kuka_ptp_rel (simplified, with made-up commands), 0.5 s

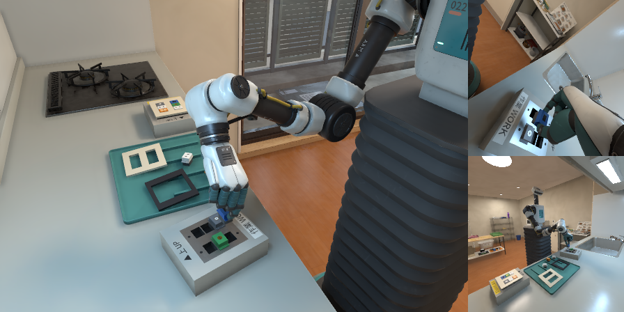R joints 29 -2 92 37 -106 -79, 512 -112 112, 19 1 -98, -2 100 0, 13, tips 15 27 124, 15 65 125, 6 44 67, -10 42 59, -22 41 54. Torso joints 439. Base. Camera 768 357 616, -42 -71 -57, -86 51 0

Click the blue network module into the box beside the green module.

PTP_REL {A1 0.90, A2 -1.93, A3 -4.43, A4 -1.16, A5 1.30, A6 -4.11}
GRIP(0.0)
SET_thumb({thumb_x 0.0, thumb_y -4.1, thumb_z 1.0})
SET_index({index_x 0.1, index_y 3.4, index_z 1.8})
SET_middle({middle_x 0.1, middle_y 0.5, middle_z -2.9})
SET_ring({ring_x 0.8, ring_y 0.0, ring_z -1.0})
SET_little({little_x -0.5, little_y 1.2, little_z -1.1})
